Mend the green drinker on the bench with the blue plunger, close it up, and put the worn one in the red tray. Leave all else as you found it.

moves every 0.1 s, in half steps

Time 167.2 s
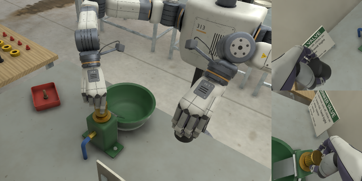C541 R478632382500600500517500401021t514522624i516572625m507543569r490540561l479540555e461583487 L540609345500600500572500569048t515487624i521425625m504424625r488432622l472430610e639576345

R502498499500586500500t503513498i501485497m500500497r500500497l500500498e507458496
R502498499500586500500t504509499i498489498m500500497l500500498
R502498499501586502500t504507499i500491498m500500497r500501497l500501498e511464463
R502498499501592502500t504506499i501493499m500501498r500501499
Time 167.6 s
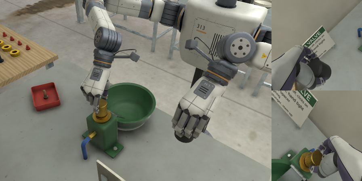C541 R478632382501600500457500410023t514520625i514573626m507543565r490540558l479540553e463576484 L540609345500600500572500569048t515487624i521425625m504424625r488432622l472430610e639576345

R502498499501606502500t503505499i501494499m500501500r500502500
R501498497501614502500t502504499i501494499m500501502l500500501e528472407
R501498497501616502500t502508499i501490498
R501498497503618501500t503515497i502485497m500500501e542486396
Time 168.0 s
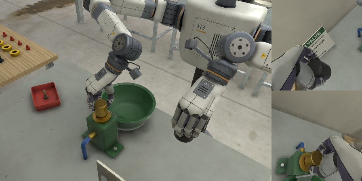C541 R478632382501600499406500467024t515519624i515572625m507544566r490542558l478541553e468571467 L540609345500600500572500569048t515487624i521425625m504424625r488432622l472430610e639576345

R501498497503616501500t504523495i503479494m500500499l500501499e547494399
R504500499503614501500t504526494i503476493m500500498r499501498e558476406
R504500499503614501500t505525494m500500497l500501498e568460413
R501496497503586501500t504523494i502478494e555470436
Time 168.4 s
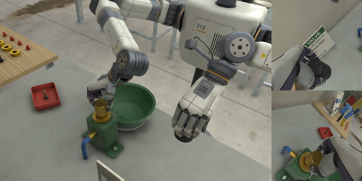C541 R478632382500600499412500547023t515520624i515572625m507544564r490543557l478542552e479567449 L540609345500600500572500569048t515487624i521425625m504424625r488432622l472430610e639576345

R501496497503544501500t504521495i503480495
Rt503518496i502482496m500501499
Rt503514497i502484496r500501499
Rt503511498i501487497
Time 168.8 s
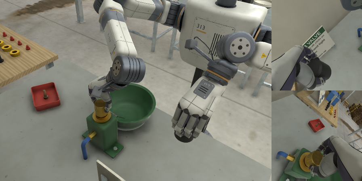C541 R478632382500600500422500563023t515521624i514572626m507545563r490543557l478542551e483565445 L540609345500600500572500569048t515487624i521425625m504424625r488432622l472430610e639576345

R499498498500472500500t501506499i501494499r500500499
R499498498500426500500t499500500i501500500m500499500r500499500e479476545
R500498500500394500500t499498500i501502500
R501498502500386500500t499496500i501504500
